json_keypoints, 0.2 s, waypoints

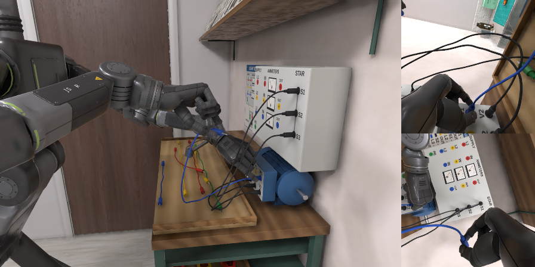R 505 -249 280, 65 -31 -69, 72 55 43, 2, tips 16 34 124, 16 56 126, 7 45 63, -10 43 56, -22 42 51. L 635 -117 97, 67 -19 -72, 0 97 -25, 4, tips 15 -34 124, 16 -60 127, 6 -45 63, -10 -43 56, -22 -42 51. Base. Camera 415 -754 418, 11 96 -28, 99 -11 -1
{"right": {"points": [427.4, -211.4, 362.8, 497.3, -254.9, 274.8, 513.2, -242.8, 284.2], "thumb": [15.5, 33.5, 123.7], "index": [16.2, 56.2, 125.7], "middle": [6.7, 45.0, 63.0], "ring": [-10.1, 42.7, 55.9], "little": [-21.9, 41.7, 50.7]}, "left": {"points": [555.5, -94.0, 183.6, 635.3, -105.1, 93.9, 635.4, -128.0, 99.9], "thumb": [15.2, -34.1, 123.9], "index": [16.1, -60.4, 126.6], "middle": [6.2, -45.0, 62.5], "ring": [-10.5, -43.2, 55.7], "little": [-22.2, -42.2, 50.9]}, "base": [0.0, 0.0, 0.000]}

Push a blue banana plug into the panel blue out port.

{"right": {"points": [437.6, -153.5, 377.7, 488.7, -189.3, 274.7, 503.3, -176.4, 279.4], "thumb": [17.4, 44.5, 120.1], "index": [18.0, 45.3, 121.3], "middle": [6.6, 44.7, 63.2], "ring": [-9.7, 41.4, 57.1], "little": [-21.5, 41.7, 50.7]}, "left": {"points": [502.1, -85.2, 202.8, 582.0, -92.9, 112.4, 582.3, -121.7, 120.0], "thumb": [15.1, -29.6, 123.8], "index": [15.0, -64.3, 125.6], "middle": [6.2, -44.0, 67.9], "ring": [-10.4, -41.9, 60.2], "little": [-21.2, -39.0, 56.1]}, "base": [0.4, 0.0, 0.000]}
